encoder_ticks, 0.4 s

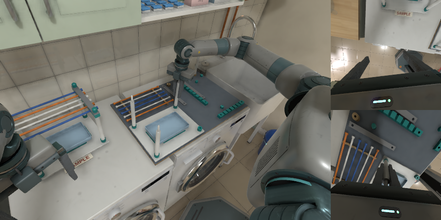R joints 81 47 -80 109 -95 95 148, 579 -256 122, 0 0 -100, -100 -4 0, 17. L joints 114 67 -101 107 -78 98 -140, 532 435 265, 0 0 -100, 0 -100 0, 128. Torso joints 731. Base. Camera 232 421 736, 37 -61 -70, -81 -58 7
2975,2586,1135,3284,972,3130,3737,17,3346,2811,901,3262,1163,3164,452,128,731,0,0,2048

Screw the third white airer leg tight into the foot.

2978,2587,1130,3284,972,3127,3403,32,3345,2812,900,3263,1162,3164,452,128,732,0,0,2048
